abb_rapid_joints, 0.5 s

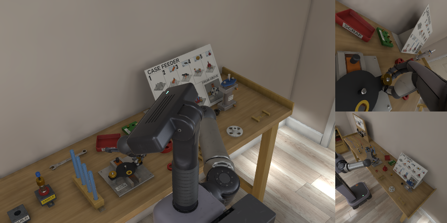R joints 105 37 67 108 -112 -97 129, 501 -140 53, 1 -1 -100, 51 -86 1, 19, tips 9 23 104, 21 56 105, 4 53 104, -8 36 47. Torso joints 721. Base. Camera -403 395 1079, 63 -49 -60, -63 -78 -3
MoveAbsJ [105.2,37.3,67.3,107.6,-112.0,-97.3,128.6], vmax, fine, tool0;
g_MoveTo 19.1;
Set_thumb [8.9,22.8,103.6];
Set_index [21.3,56.4,105.3];
Set_middle [4.1,52.6,104.5];
Set_ring [-8.2,35.7,46.9];
Set_torso [721.4];
Set_base [0.0,0.0,0.0];

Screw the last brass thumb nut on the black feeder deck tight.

MoveAbsJ [105.5,38.0,67.2,108.1,-112.8,-95.2,125.7], vmax, fine, tool0;
g_MoveTo 4.5;
Set_thumb [12.1,24.0,103.7];
Set_index [20.9,55.8,105.3];
Set_middle [3.9,49.4,104.0];
Set_ring [-8.1,35.3,47.0];
